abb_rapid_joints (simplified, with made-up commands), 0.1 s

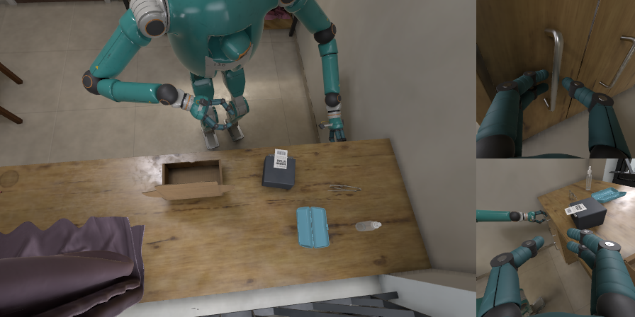R joints 15 58 -18 143 54 -34 100, 373 -89 538, 51 79 -35, 80 -58 -16, 35, tips 0 -27 145, 12 25 146, -12 25 146. L joints 21 50 -26 74 -5 -1 57, 563 415 263, 87 -15 -47, -46 9 -88, 20, tips 0 19 146, 12 -19 147, -12 -19 147. Torso joints 443. Base. Camera 788 -253 1354, -29 16 -94, 36 93 5
T_ROB_R: MoveAbsJ [14.5,58.2,-17.9,143.5,53.6,-34.4,99.8], v10, fine, tool0;
T_ROB_R: g_MoveTo 35.0;
T_ROB_R: Set_thumb [0.0,-26.8,145.0];
T_ROB_R: Set_index [11.5,25.3,146.2];
T_ROB_R: Set_middle [-11.5,25.3,146.2];
T_ROB_L: MoveAbsJ [21.2,49.9,-26.3,73.7,-5.5,-0.9,57.4], v10, fine, tool0;
T_ROB_L: g_MoveTo 20.3;
T_ROB_L: Set_thumb [0.0,18.8,145.8];
T_ROB_L: Set_index [11.5,-18.6,146.5];
T_ROB_L: Set_middle [-11.5,-18.6,146.5];
Set_torso [443.1];
Set_base [0.0,0.0,0.0];

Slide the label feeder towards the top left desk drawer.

T_ROB_R: g_MoveTo 35.4;
T_ROB_R: Set_thumb [0.0,-27.1,145.1];
T_ROB_R: Set_index [11.5,25.8,146.1];
T_ROB_R: Set_middle [-11.5,25.8,146.1];
T_ROB_L: g_MoveTo 10.5;
T_ROB_L: Set_thumb [0.0,12.7,145.8];
T_ROB_L: Set_index [11.5,-13.6,146.5];
T_ROB_L: Set_middle [-11.5,-13.6,146.5];
